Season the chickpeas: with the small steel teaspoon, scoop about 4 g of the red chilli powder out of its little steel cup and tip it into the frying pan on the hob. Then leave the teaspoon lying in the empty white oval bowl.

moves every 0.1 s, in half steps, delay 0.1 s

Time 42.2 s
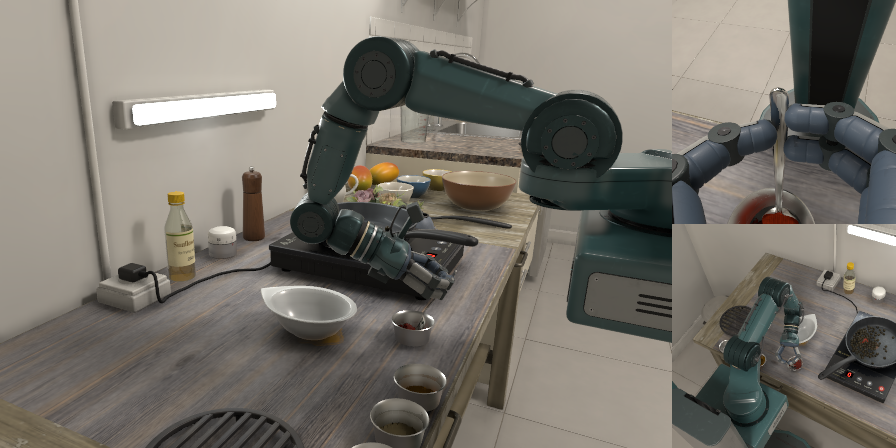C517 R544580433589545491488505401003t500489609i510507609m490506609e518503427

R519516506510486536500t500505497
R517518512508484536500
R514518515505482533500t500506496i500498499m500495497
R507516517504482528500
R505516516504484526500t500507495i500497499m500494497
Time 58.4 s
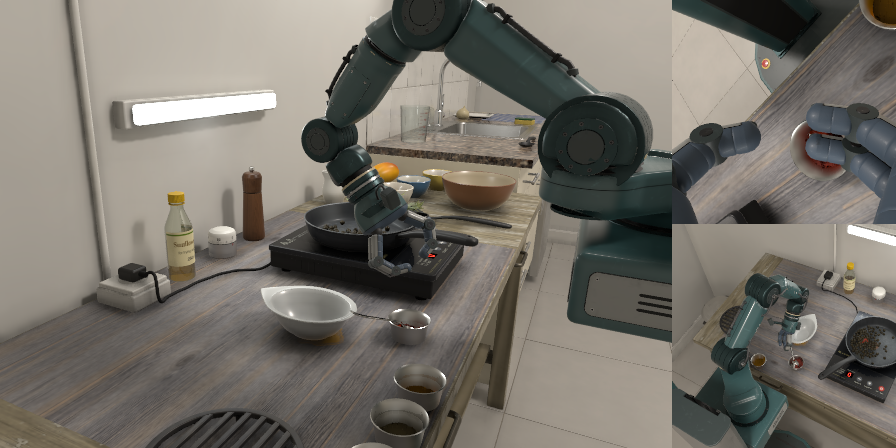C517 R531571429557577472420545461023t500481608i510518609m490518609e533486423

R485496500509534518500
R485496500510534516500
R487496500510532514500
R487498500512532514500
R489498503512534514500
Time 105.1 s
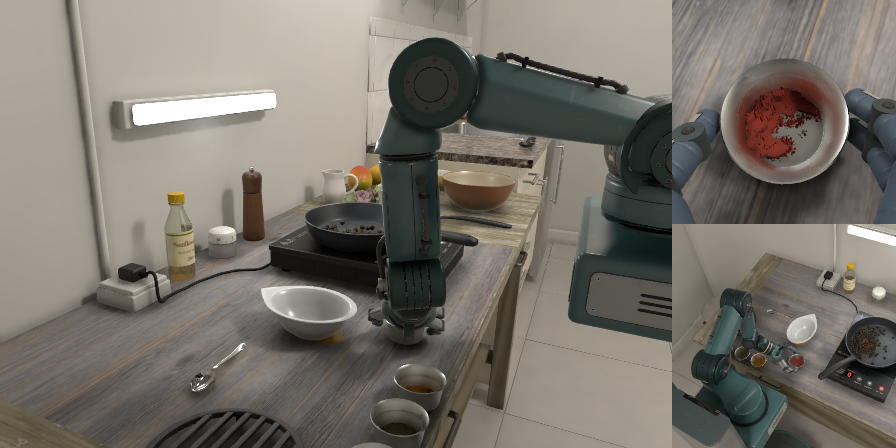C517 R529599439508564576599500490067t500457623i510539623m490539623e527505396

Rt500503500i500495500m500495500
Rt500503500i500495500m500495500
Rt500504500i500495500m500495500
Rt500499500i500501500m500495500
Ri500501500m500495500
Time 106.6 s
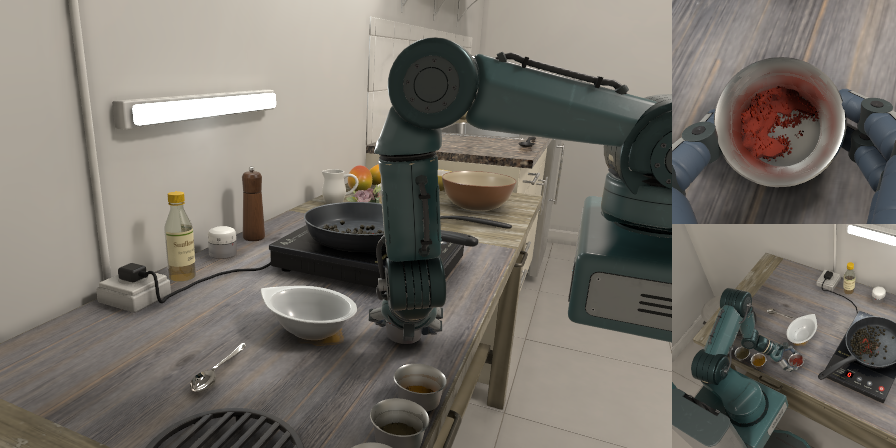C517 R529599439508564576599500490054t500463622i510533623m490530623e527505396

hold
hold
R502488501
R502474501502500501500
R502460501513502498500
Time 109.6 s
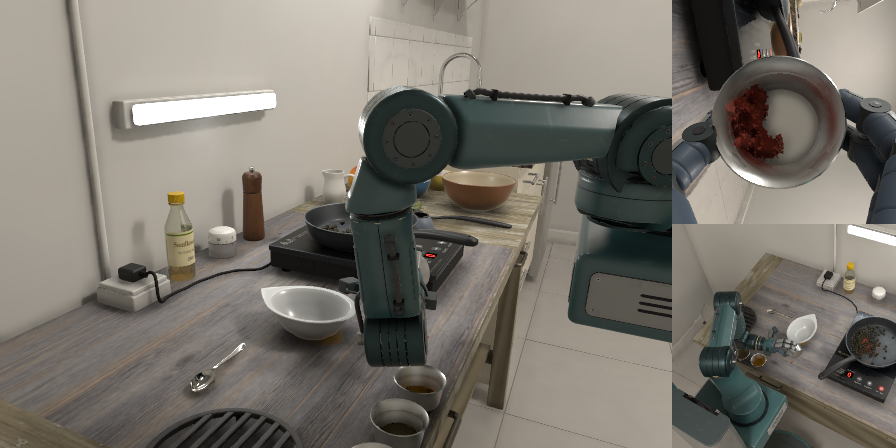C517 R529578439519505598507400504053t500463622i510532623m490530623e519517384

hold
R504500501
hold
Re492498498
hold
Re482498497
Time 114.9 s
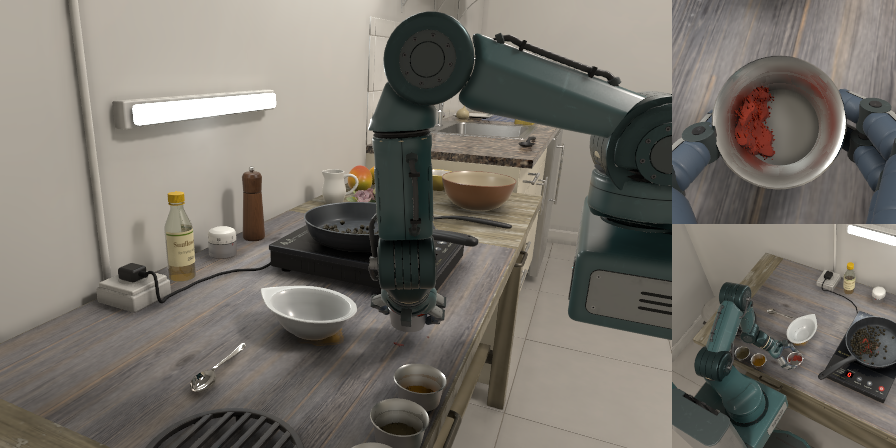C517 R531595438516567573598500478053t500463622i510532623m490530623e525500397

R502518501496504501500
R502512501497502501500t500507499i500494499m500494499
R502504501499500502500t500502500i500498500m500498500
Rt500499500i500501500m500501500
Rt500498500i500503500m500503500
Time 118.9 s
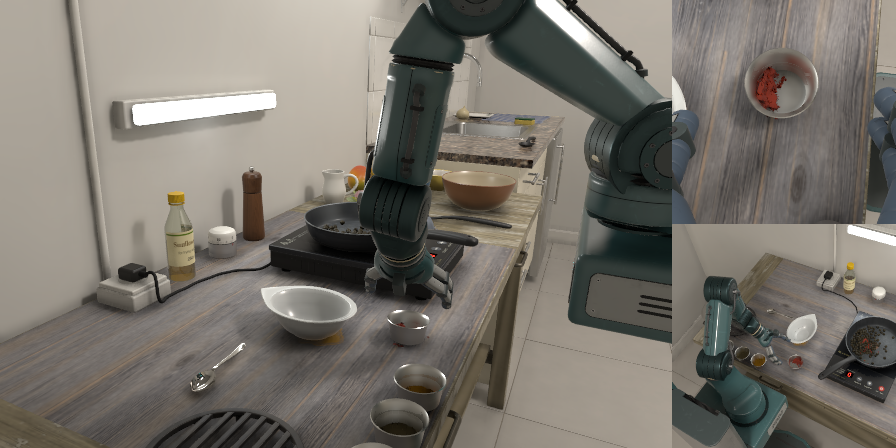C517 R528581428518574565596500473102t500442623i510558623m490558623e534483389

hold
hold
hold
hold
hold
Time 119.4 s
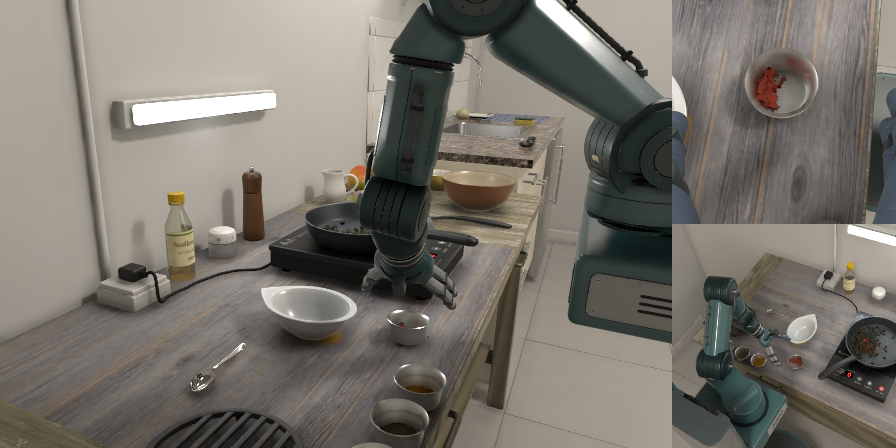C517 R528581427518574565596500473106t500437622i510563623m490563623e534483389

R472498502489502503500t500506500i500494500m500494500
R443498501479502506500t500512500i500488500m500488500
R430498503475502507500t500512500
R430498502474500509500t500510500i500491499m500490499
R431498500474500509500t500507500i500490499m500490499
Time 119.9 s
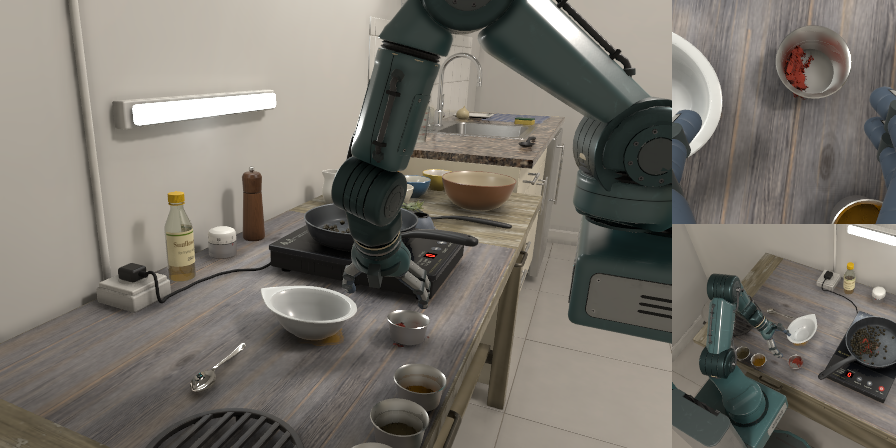C517 R518581427517582555596499472091t500447622i510552624m490552624e532482393

R433498500474502509500t500506500i500489496m500489495
R430498502474502509500t500505499i500489492m500488491
R430498502474500509500t500506497i500487487m500487487
R431498500474500509500t500507494i500489489m500489490
R433498500474502509500t500508491i500490493m500490494
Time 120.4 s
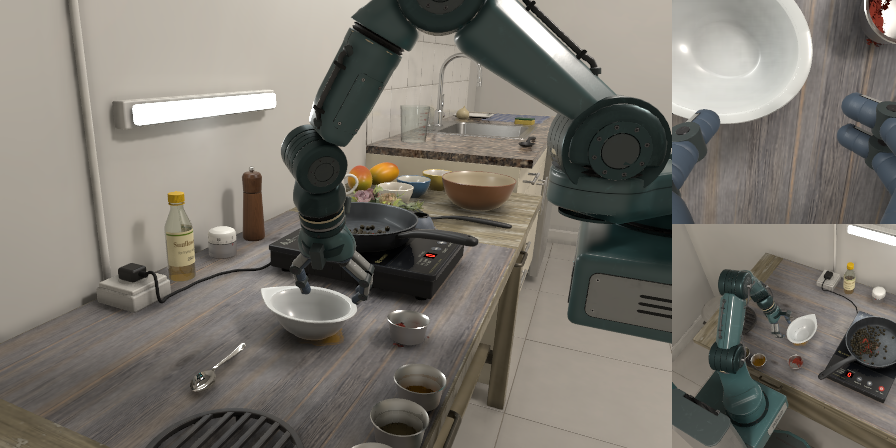C517 R499581427511593535596500471063t500457622i510535616m490534615e528482402

R430498502474502509500t500511488i500490497m500490498
R430498502474500509500t500510491i500489499m500489499
R429498501474500509500t500507495i500495500m500495500
R429500501474502509500t500505498i500495500m500495500
R433500500474502509500t500505500i500497500e471536547
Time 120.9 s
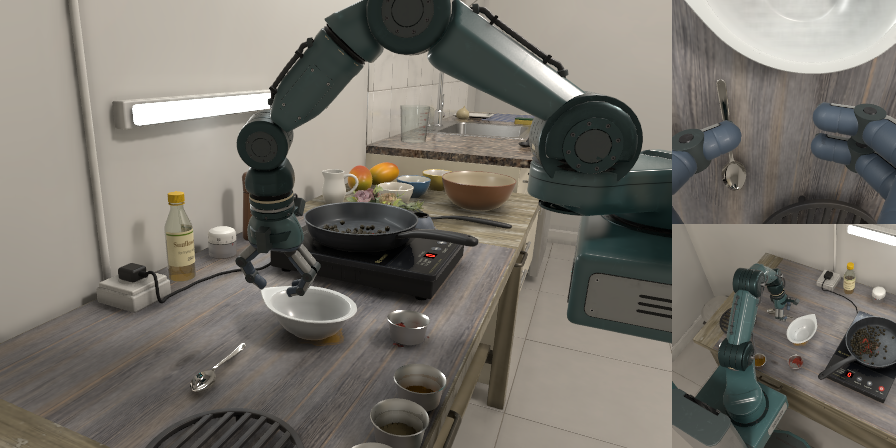C517 R479581426504599512595500470034t500471609i510520609m490520609e521488411

R437500501476502509500t500508500i500497500e473534561
R453512502481502507500t500506499i500499499m500498499e479540554
R476534503488500505500t500510496i500494497m500494497e484544533
R492548500t500503500i500499500m500499500e486544517
R499552497t500504498i500495498m500495498
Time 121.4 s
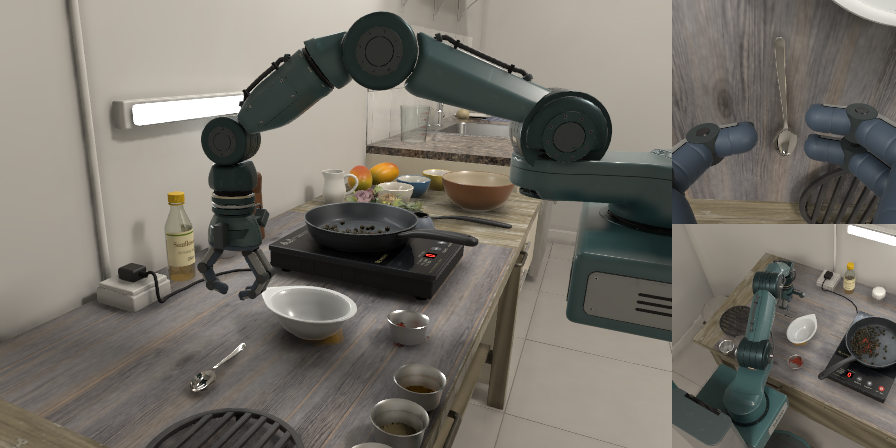C517 R464584426499600494595499469021t500480607i510517608m490516608e515498423

R502548501t500499502i500502501m500502501
R504542501i500502501
R504530501t500499502
Rm500502501
hold
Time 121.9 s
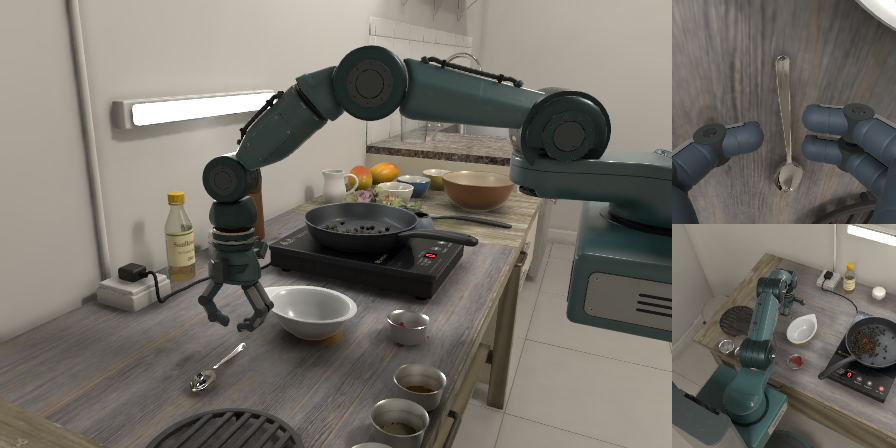C517 R464596426498600494595500469019t500482608i510516608m490515608e513507424

R504498501
hold
hold
R504512501
R506528502500502500500
R503532503
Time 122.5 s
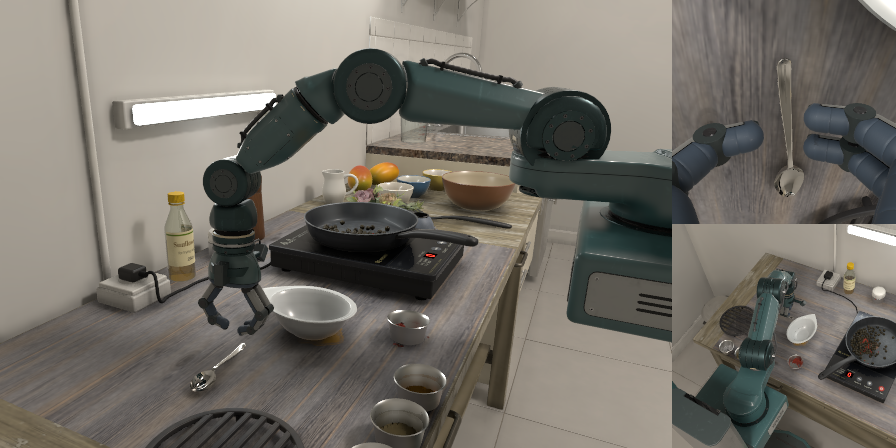C517 R464598426498600494595500469020t500482608i510517609m490516609e512508424

R501528503
R504526501
R504522499
R504516501
R502512501
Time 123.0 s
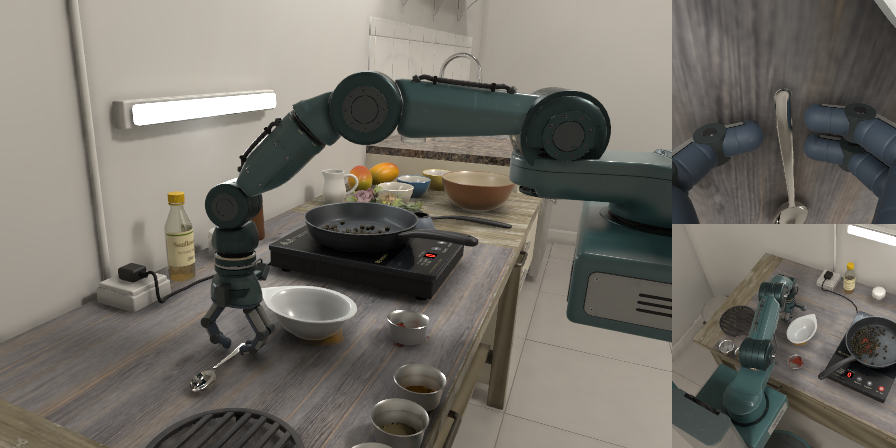C517 R464605426498600494595500468020t500482608i510517609m490516609e511514424

R502506501
hold
Ri500500501
Ri500500502
hold
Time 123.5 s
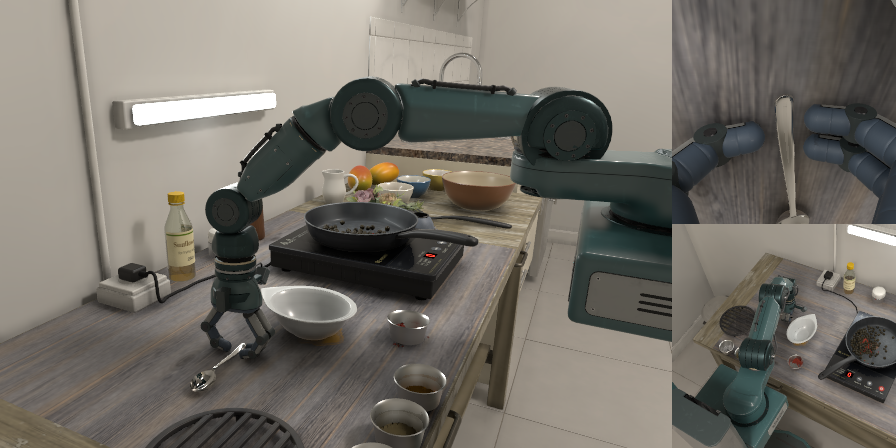C517 R464607426498600494595500468020t500483608i510517608m490517609e511516424

hold
hold
Rt500499501i500501502
hold
hold
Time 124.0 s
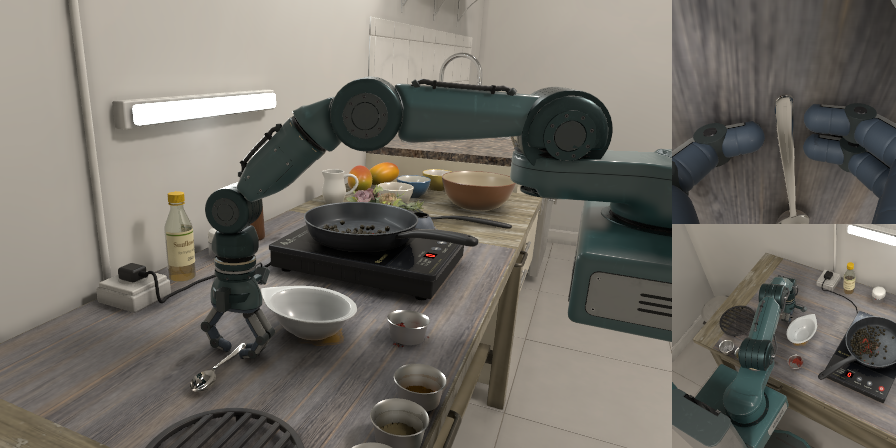C517 R464607426498600494595500468020t500483608i510517608m490517609e511516424

Ri500501503
R504502501t500500502m500499500
Rt500504501i500496501m500495500
Rt500505500
Ri500495500m500495500
R504502499t500503500i500496501m500495500
Rt500502500i500496501m500495500
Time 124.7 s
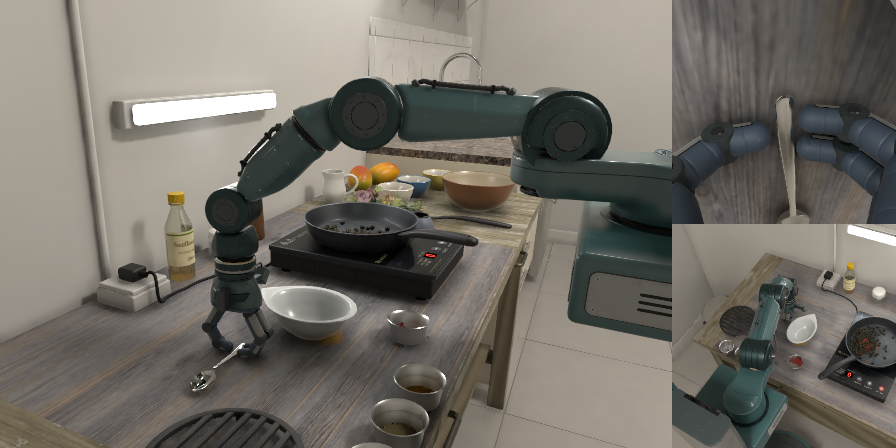C517 R464607427498600494595500468012t500487608i510513608m490512609e511516424

Rt500503500i500496501m500495500
Rt500503500i500496501m500495500
Rt500499501i500496501m500499500
Rt500498500i500496500m500500499
Ri500496500
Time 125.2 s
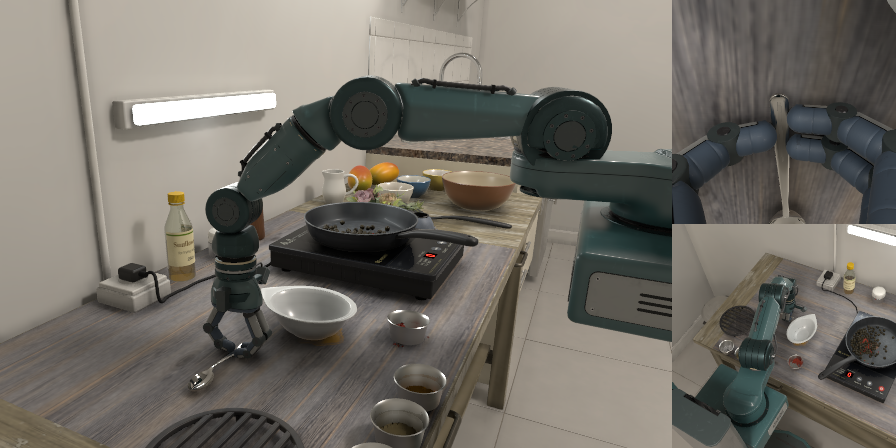C517 R464607426498600494595500468004t500489608i510508609m490507610e511516424

Rt500503499i500499500m500497499
Rt500505499
Rm500497499
Ri500499500
Rt500503498
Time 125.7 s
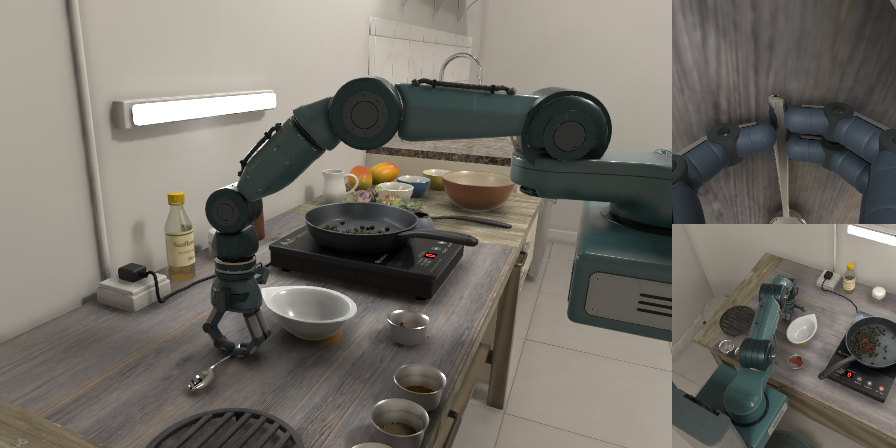C517 R464607426498600494595500468004t500489608i510507608m490507609e511516424

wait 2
R504496501
R504490501
R504482501
R504474499i500498499m500496498
R504466501
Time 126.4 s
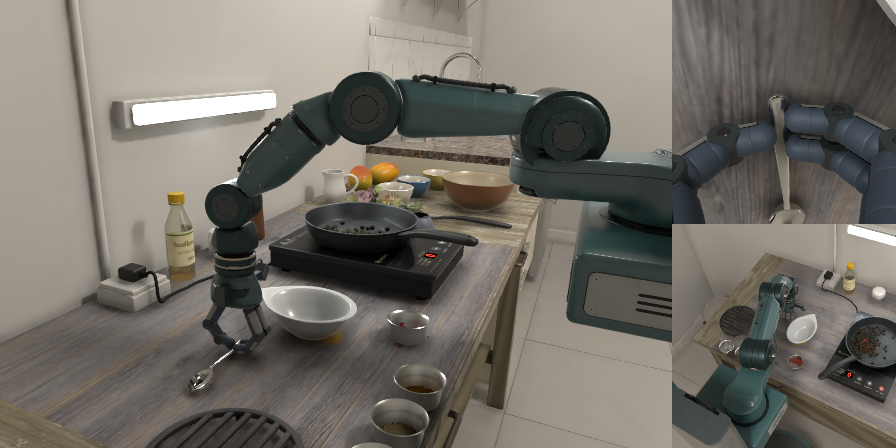C517 R464605426498600494595500468004t500489608i510507609m490507609e512514424

R502458501t500504498
R502446501t500505498i500497499m500495498
R502434501
R504444501t500506497i500496498m500494497
hold
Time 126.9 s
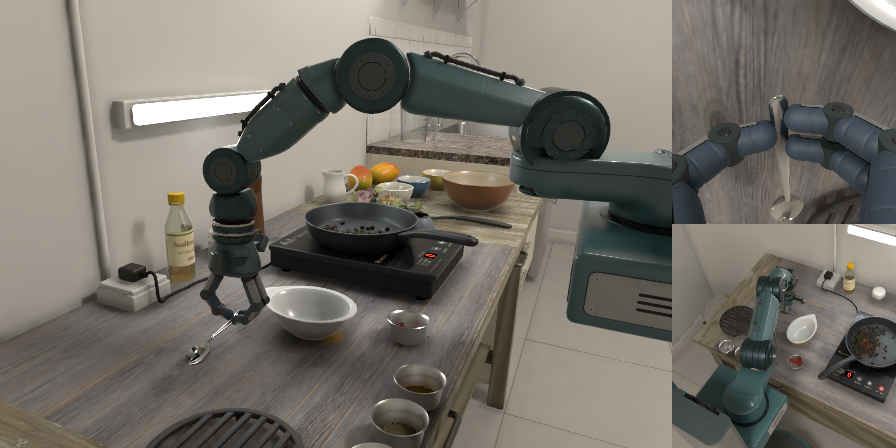C517 R464591426498600494595500468003t500489608i510507609m490507610e513504424

R504494501i500495497m500493495
Rt500507496
hold
R519488500499508496500
R542472498498522487500t500508494i500494496m500491494
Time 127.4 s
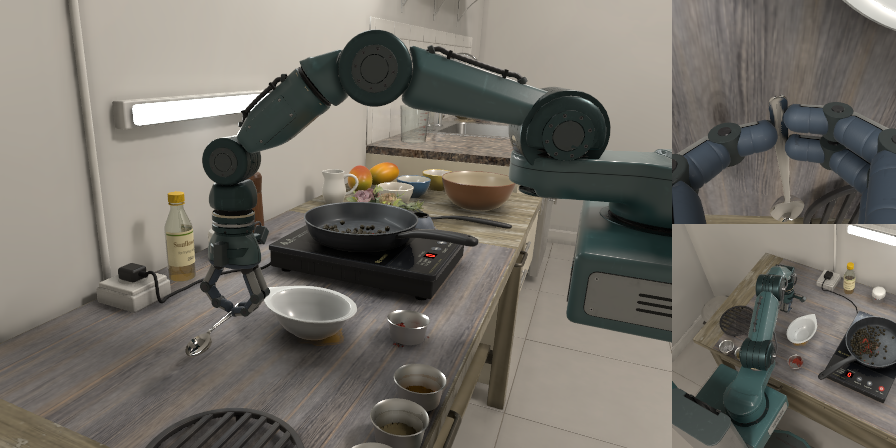C517 R464590426499600494595499468003t500489608i510507609m490507610e514502424

R559462497498530480500
R564462497498532479500t500509494i500493496
R564464495498532479500
R565464493500534479500t500510493i500492495m500490493
R567466493501536484500
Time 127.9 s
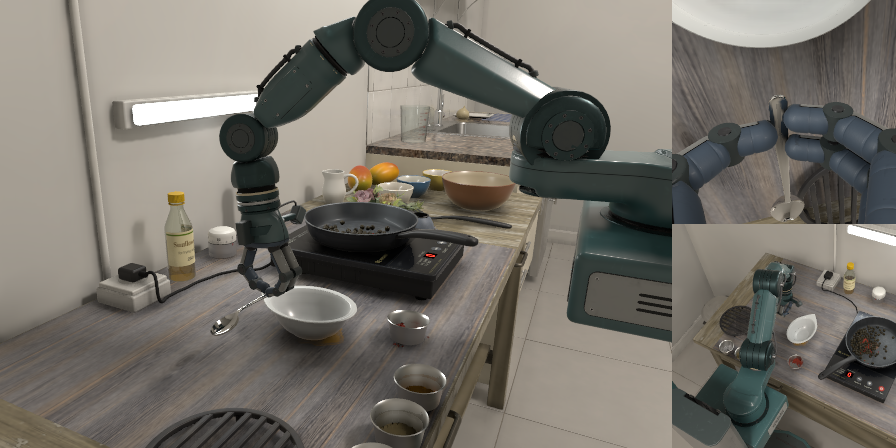C517 R480581425514599491581484443003t500489608i510507609m490507610e518492424

R571470495502536488500t500511493m500489493
R575474494504538489500
R575476494505538489500
R573476493507536492500
R573478493505536491500
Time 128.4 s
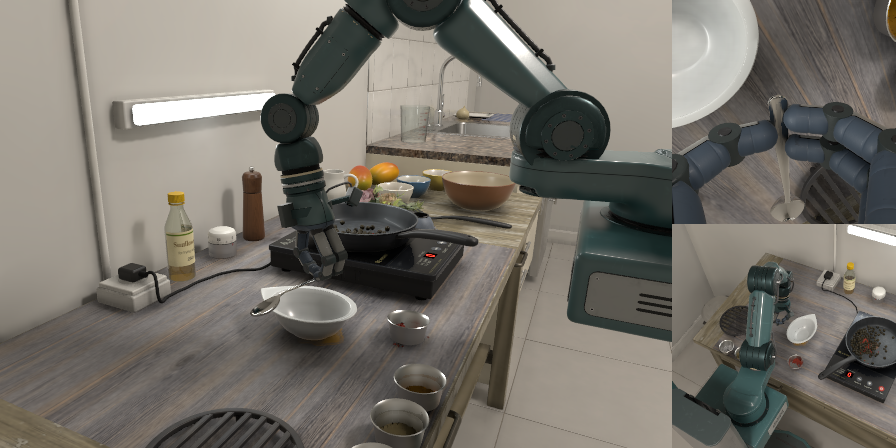C517 R498573423520597488554479419003t500489608i510507609m490507610e527479424

R573480493505538489500
R571480495504538489500
R568480496503538490500
R566482497503538490500
R564484497502536488500
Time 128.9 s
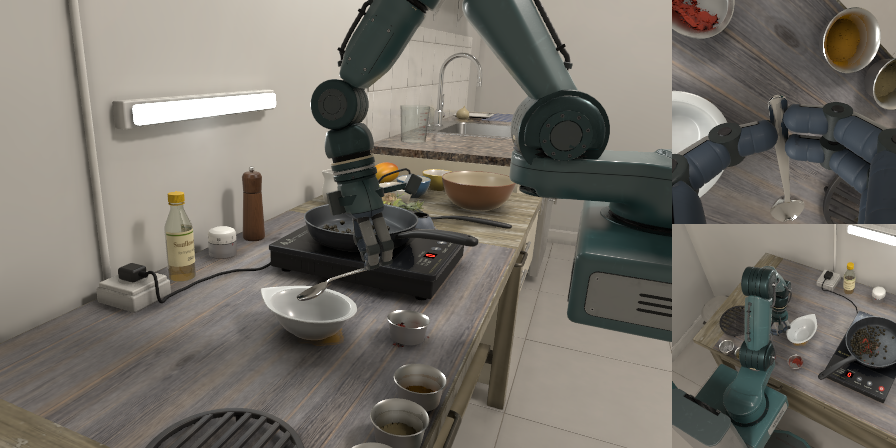C517 R515569421523596485525479405003t500489608i510507609m490507610e539470423

R559484497502536488500m500489492
R555486498502536488500
R553486498500538487500
R550488501499538489500
R549492503499536489500
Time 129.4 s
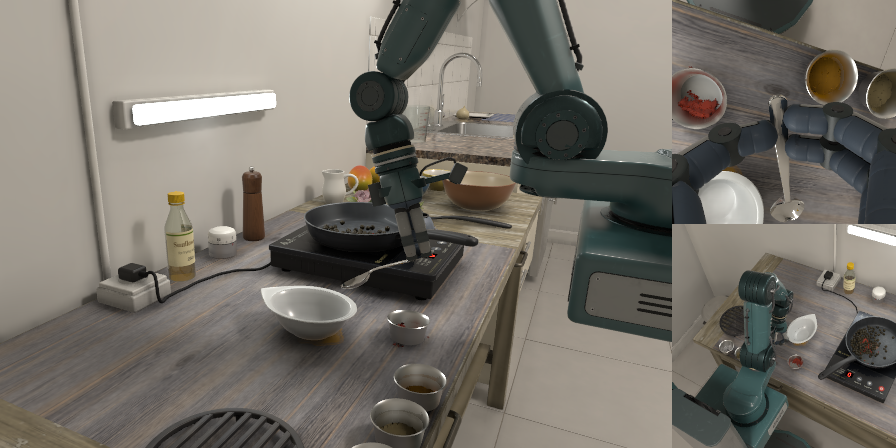C517 R531565420527594477485480403003t500489608i510507609m490507609e548465424

R542496505499534491500
R534498504498528493500
R527498506497524495500e512498502
R527500506497526495500e504500489
R532502506498528493500e500502485
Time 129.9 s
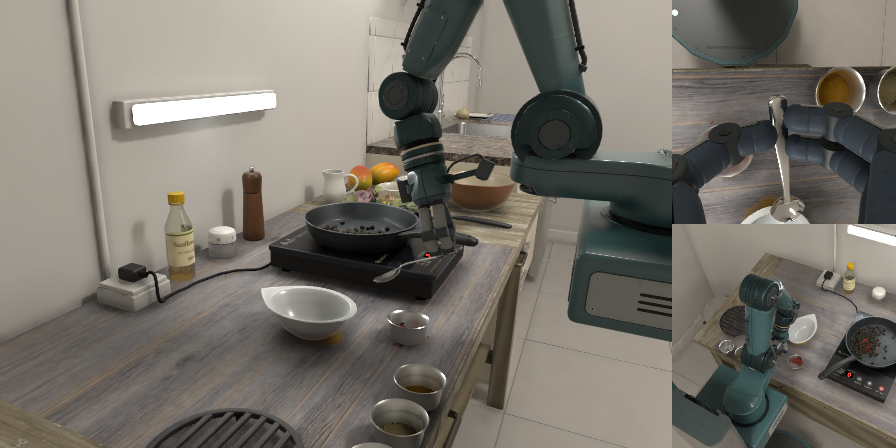C517 R540564421525592469460480410003t500489608i510507609m490507609e554463426

R533504508497530491500e499504497
R531506516495534490500e498508514
R527512521493532487500e491514531
R512522521488522479500e466530550
R497530518483512474500
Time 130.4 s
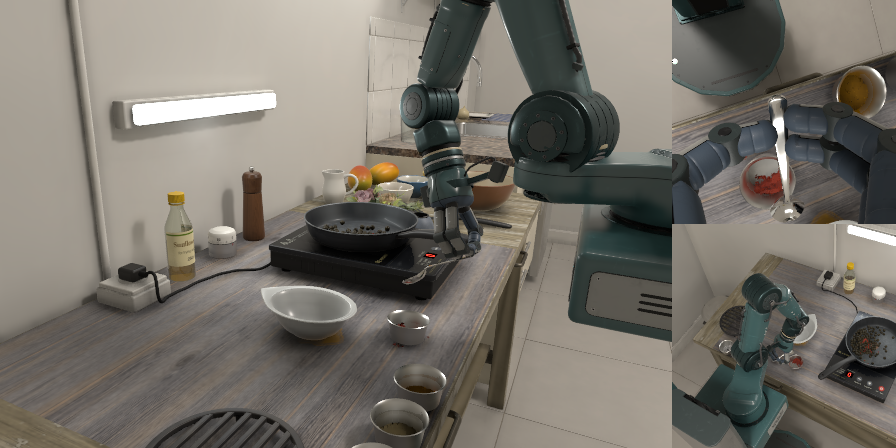C517 R548566424523587456433482428003t500489608i510507609m490507609e553465428

R490536514482506476500
R490536512487502481500
R496522507493500489500
hold
hold
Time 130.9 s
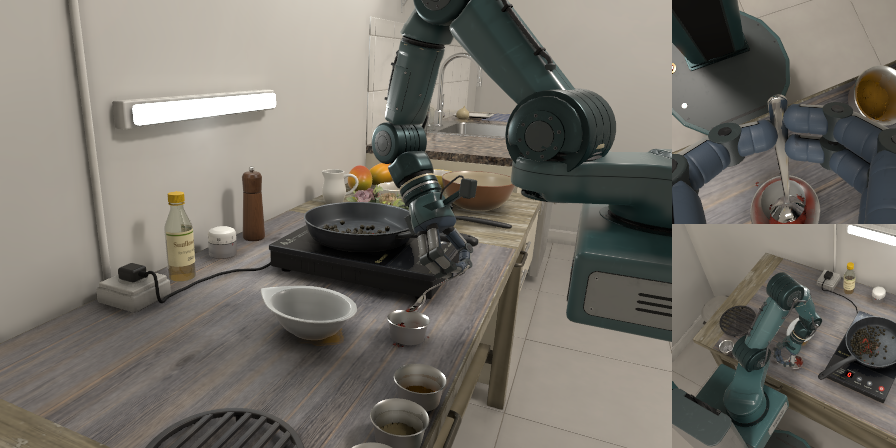C517 R545574427536576445428485433003t500489608i510507609m490507609e541477442

hold
Rm500488491
hold
hold
hold
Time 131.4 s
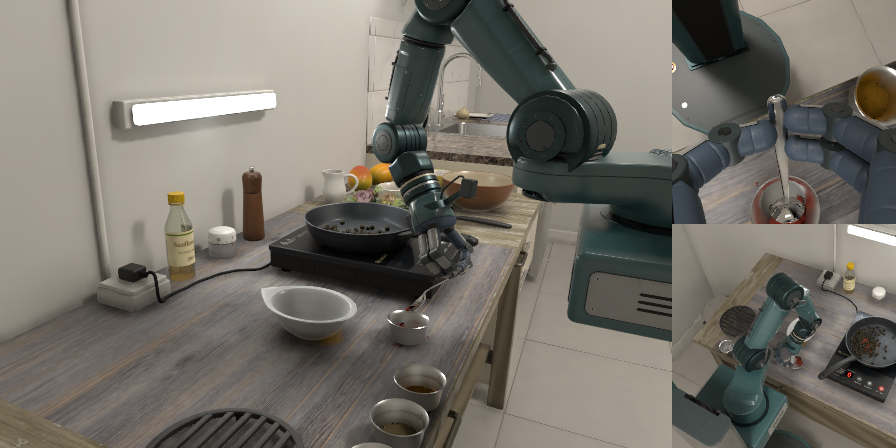C517 R545574427535576446428485432003t500489609i510506609m490506609e541477442

hold
Rt500509493i500496498m500496498
Rt500509494i500493498m500500502
hold
Rt500506497i500495499m500500502
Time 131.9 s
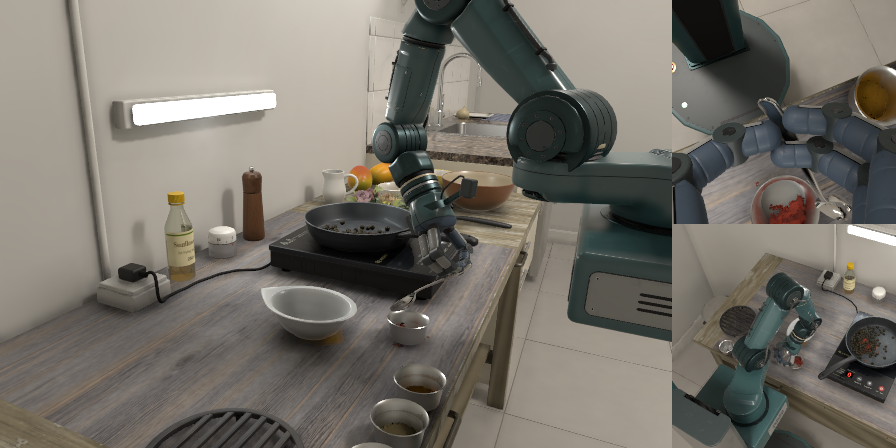C517 R545574427535576446428485432000t500491608i510506608m490499605e541477442

Rt500503497i500497499m500502502
hold
hold
hold
hold
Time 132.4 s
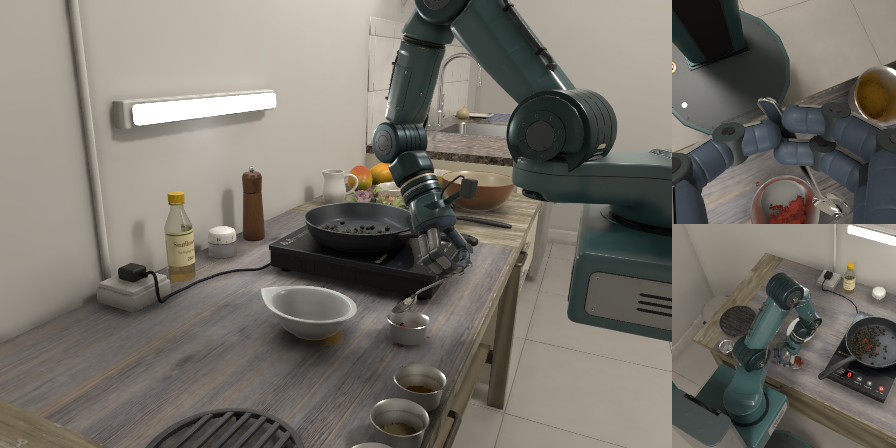C517 R545574427535576446428485432000t500491609i510506609m490501606e541477442

hold
Rt500503498i500498500
hold
hold
hold
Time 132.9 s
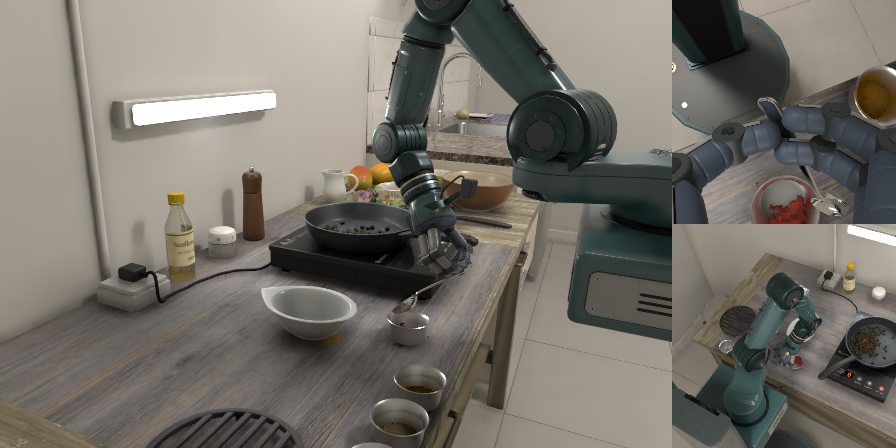C517 R545574427535576446428485432000t500491609i510506609m490501607e541477442

hold
hold
hold
hold
hold
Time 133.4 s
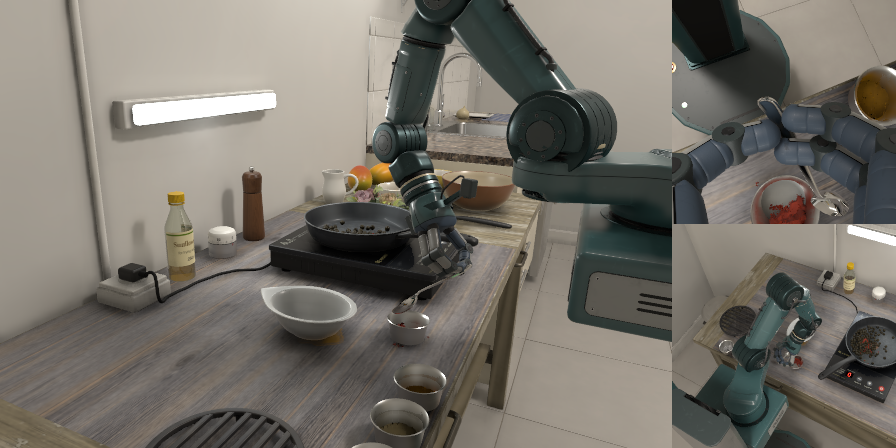C517 R545574427535576446428485432000t500491609i510506609m490501607e541477442

hold
R487500481508494507500
R471500460517490512500t500504497m500500501
R460502448521488515500
R455504449522488515500
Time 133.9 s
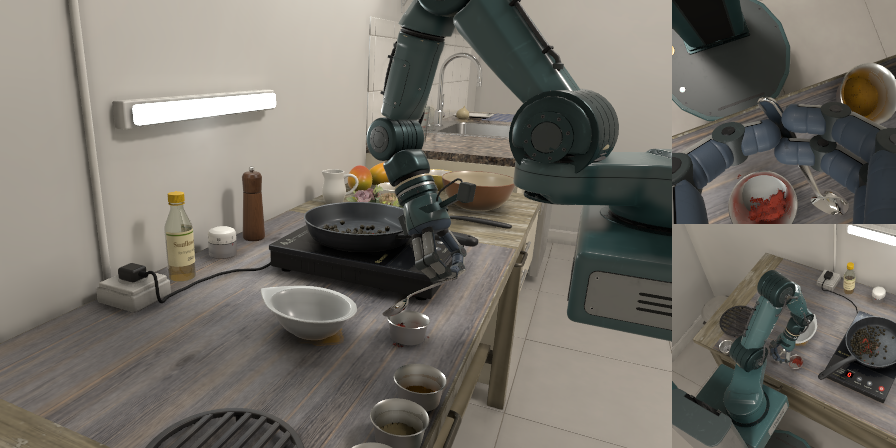C517 R542574423534581452431487429000t500491609i510506609m490501607e540475435

R450510453526490518500
R445514456528490519500i500497500
R442516459528490517500
R440518463530492518500
R436524470532494518500i500496498
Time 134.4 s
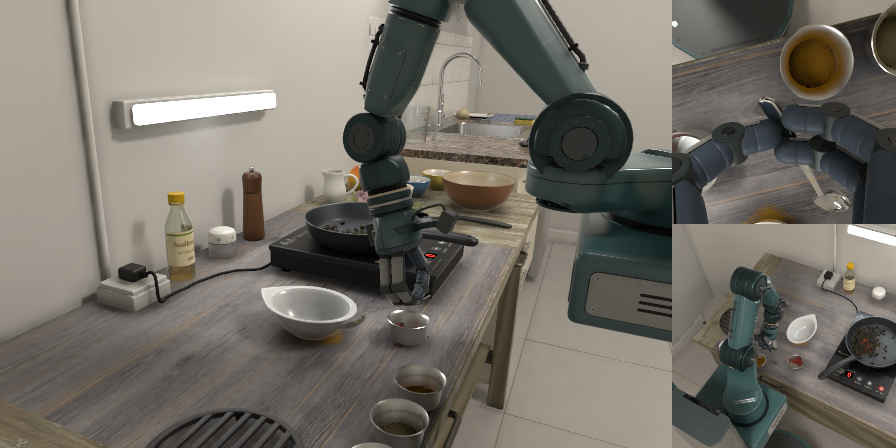C517 R526578410524595479441497419000t500491609i510506609m490501607e537472415

R430530476532496518500
R426538481530498518500
R427542486528498517500
R432546490528500517500
R438550491528500517500
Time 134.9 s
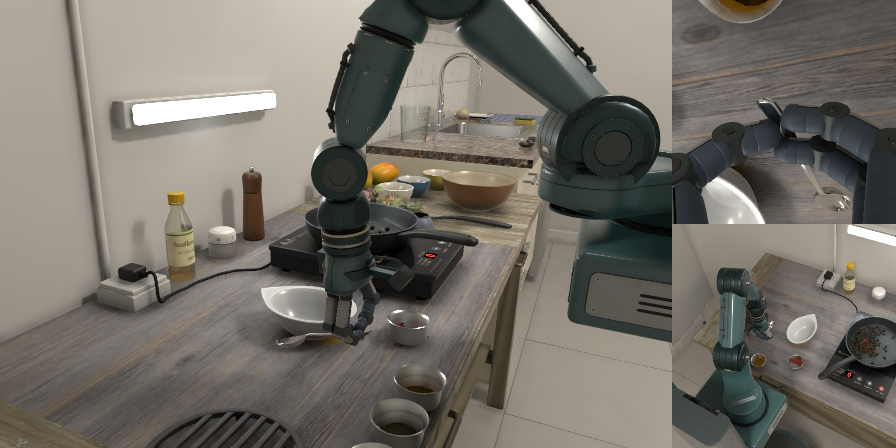C517 R506588404510599507443511419000t500491609i510506609m490501607e529479400

R448554492524500516500
R459554496521498515500
R475548501515498511500
R487540500510500509500
R496530501506500508500
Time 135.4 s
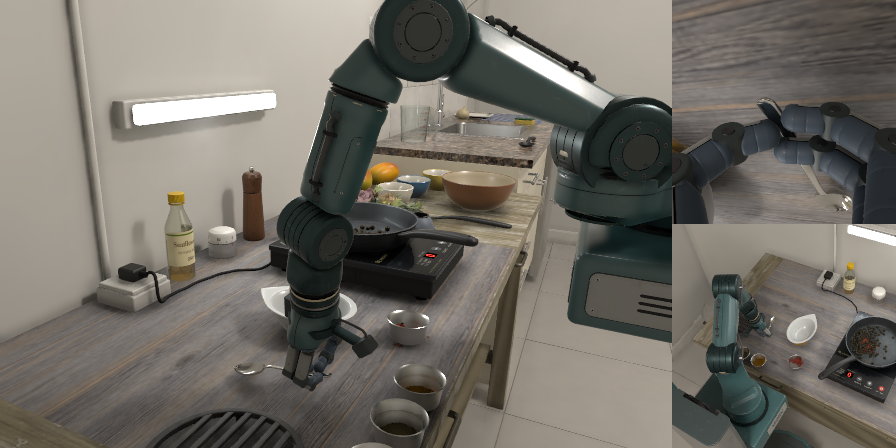C517 R494602403498597525442520421000t500491609i510506609m490501607e521494390

R501520503
R504510501
hold
hold
hold
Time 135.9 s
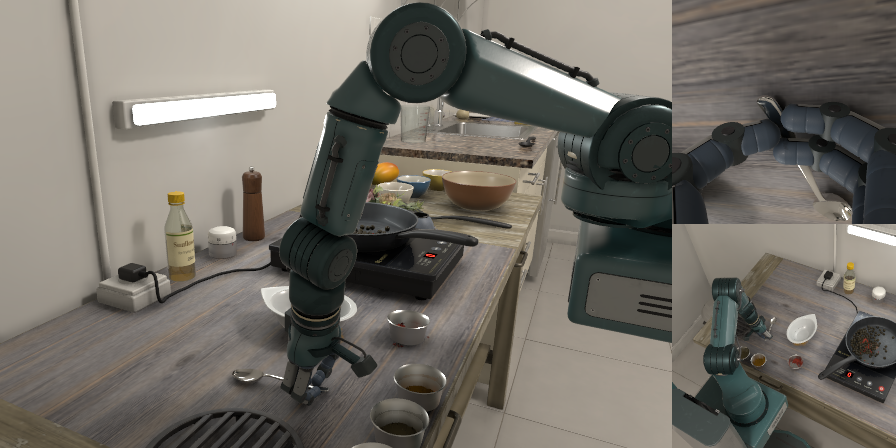C517 R494606403496596527442519421000t500491609i510506609m490500607e520498388

hold
hold
hold
hold
hold
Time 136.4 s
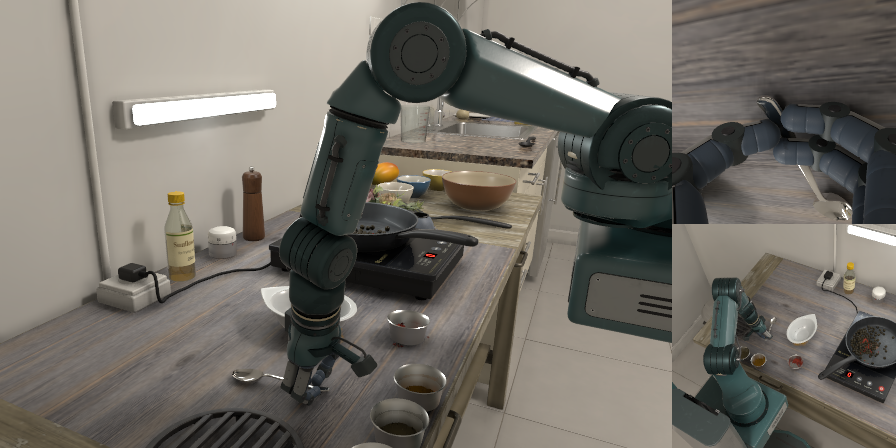C517 R494605403496596527442519421000t500491609i510506609m490500607e520498388

hold
Rt500503498i500498499
Rt500501500i500499500m500500501
Rt500498500i500501500m500501500
Rt500497500i500503500m500503500
